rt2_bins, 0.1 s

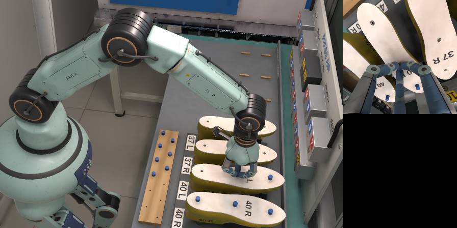R 561 -36 172, 0 0 -100, 87 50 0, 7, tips 0 -11 146, 9 5 146, -11 6 145. Base. Camera 473 -718 1137, -11 67 -74, 99 16 0

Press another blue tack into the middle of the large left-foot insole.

0 128 128 125 128 127 129 255 128 128 128 128 128 128 128 128 128 128 128 128
